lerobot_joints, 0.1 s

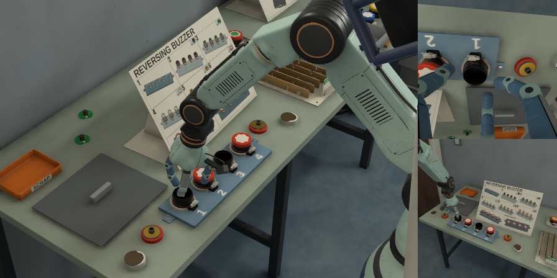R joints -11 31 103 0 28 -54, 522 108 898, 18 6 -98, 42 90 13, 48, tips 0 -61 147, 16 10 147, -13 8 146. Torso joints 277. Base. Camera -231 1038 1996, 46 -63 -62, -81 -59 1
{"j1.pos": -10.7, "j2.pos": 31.2, "j3.pos": 102.5, "j4.pos": -0.2, "j5.pos": 27.6, "j6.pos": -53.7, "grip.pos": 34, "thumb_x.pos": 0.0, "thumb_y.pos": -61.5, "thumb_z.pos": 146.9, "index_x.pos": 15.9, "index_y.pos": 10.1, "index_z.pos": 147.5, "middle_x.pos": -13.0, "middle_y.pos": 7.9, "middle_z.pos": 146.4, "t1.pos": 277.2, "forward.pos": 0.0, "left.pos": 0.0, "turn_left.pos": 0.0}

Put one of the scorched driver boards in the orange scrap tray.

{"j1.pos": -11.6, "j2.pos": 35.0, "j3.pos": 92.3, "j4.pos": -2.8, "j5.pos": 44.9, "j6.pos": -46.9, "grip.pos": 34, "thumb_x.pos": 0.0, "thumb_y.pos": -62.1, "thumb_z.pos": 147.0, "index_x.pos": 16.0, "index_y.pos": 10.1, "index_z.pos": 147.4, "middle_x.pos": -13.1, "middle_y.pos": 8.0, "middle_z.pos": 146.4, "t1.pos": 277.2, "forward.pos": 0.0, "left.pos": 0.0, "turn_left.pos": 0.0}
